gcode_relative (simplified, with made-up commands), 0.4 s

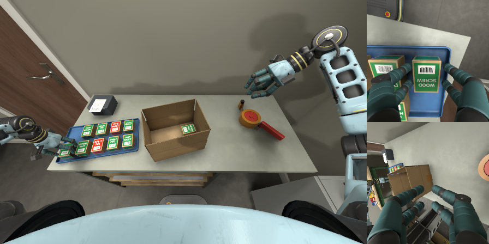R 510 -271 283, 0 62 -79, 0 -79 -62, 14, tips 19 -15 131, 19 15 131, -19 15 131, -19 -15 131. L 361 584 35, 0 0 -100, -18 98 0, 58, tips 19 37 131, 19 -38 131, -19 -38 131, -19 37 131. Base. Head 0 55. Camera 126 1 616, 57 0 -82, 0 -100 0

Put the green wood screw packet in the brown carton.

T1 G91 G1 X0.0 Y0.0 Z0.0 A0.0 B0.0 C0.0 S14.0
T2 G91 G1 X0.0 Y0.0 Z0.0 A0.0 B0.0 C0.0 S45.0
T2 M100 (thumb) 0.0 -5.5 0.0
T2 M100 (index) 0.0 6.4 0.0
T2 M100 (middle) 0.0 6.4 0.0
T2 M100 (ring) 0.0 -5.8 0.0
